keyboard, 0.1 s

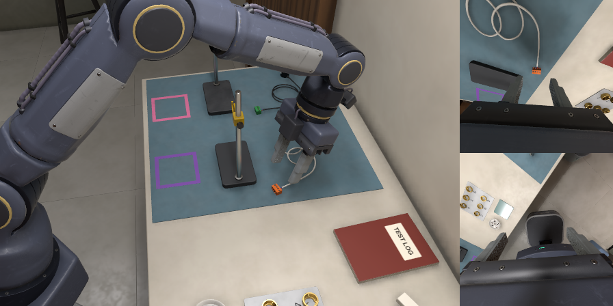R -132 347 41, 0 100 0, -64 0 -77, 110. L 95 588 524, -30 94 -17, 48 0 -88, 49. Camera 1452, -1 72 69, 100 2 0

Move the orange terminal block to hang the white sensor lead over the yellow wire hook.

L> a2 f7 s2 x3
